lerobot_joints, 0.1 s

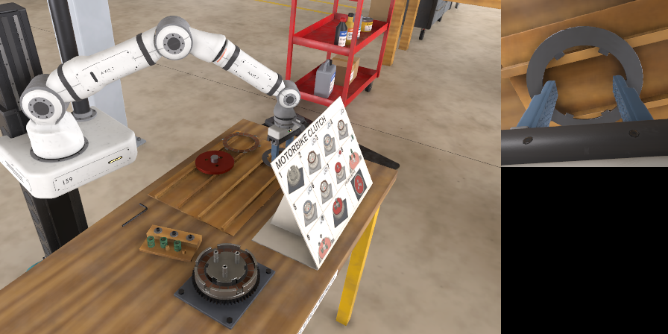R joints -52 60 64 1 56 49, 485 544 27, -1 0 -100, 4 -100 0, 61. Torso joints 491. Base. Camera 1215 -395 803, -56 60 -57, 72 69 3
{"j1.pos": -51.8, "j2.pos": 60.1, "j3.pos": 64.4, "j4.pos": 0.5, "j5.pos": 56.0, "j6.pos": 49.4, "grip.pos": 56, "t1.pos": 491.4, "forward.pos": 0.0, "left.pos": 0.0, "turn_left.pos": 0.0}

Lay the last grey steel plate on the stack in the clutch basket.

{"j1.pos": -51.8, "j2.pos": 60.1, "j3.pos": 64.4, "j4.pos": 0.5, "j5.pos": 56.0, "j6.pos": 49.4, "grip.pos": 62, "t1.pos": 491.4, "forward.pos": -0.1, "left.pos": 0.0, "turn_left.pos": 0.0}
